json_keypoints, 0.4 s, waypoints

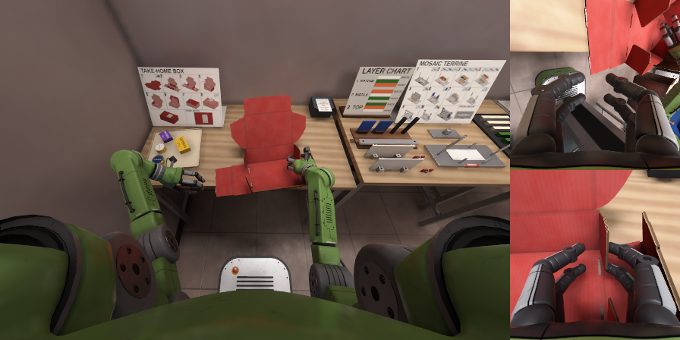R 589 -198 50, 79 11 -61, 13 -99 0, 29, tips 19 -21 147, 18 23 147, -18 23 147, -18 -23 146. L 426 238 84, 4 -67 -74, 5 -74 67, 30, tips 18 23 147, 18 -23 146, -18 -23 146, -18 23 147. Base. Head 0 57. Camera 102 1 720, 54 0 -84, 0 -100 0
{"right": {"points": [494.6, -211.2, 122.4, 585.8, -174.1, 49.7, 592.4, -222.5, 49.6], "thumb": [18.8, -21.4, 146.7], "index": [18.4, 23.5, 146.9], "middle": [-18.4, 22.7, 146.5], "ring": [-18.4, -23.0, 146.4]}, "left": {"points": [420.9, 318.3, 173.4, 427.1, 219.6, 101.0, 424.8, 256.6, 67.6], "thumb": [18.3, 22.7, 146.5], "index": [18.4, -23.3, 146.3], "middle": [-18.4, -22.7, 146.3], "ring": [-18.4, 22.7, 146.6]}, "base": [0.0, 0.0, 0.000], "head": [0.001, 1.002]}

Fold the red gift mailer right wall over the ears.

{"right": {"points": [494.6, -211.1, 122.5, 586.9, -181.8, 49.7, 591.4, -214.7, 49.7], "thumb": [18.8, -13.4, 146.7], "index": [18.4, 14.2, 147.0], "middle": [-18.4, 14.9, 146.5], "ring": [-18.4, -15.4, 146.4]}, "left": {"points": [420.8, 318.4, 173.4, 427.0, 219.7, 101.1, 424.6, 256.6, 67.6], "thumb": [18.3, 21.9, 145.9], "index": [18.4, -23.2, 146.3], "middle": [-18.4, -22.6, 146.4], "ring": [-18.4, 23.3, 145.9]}}
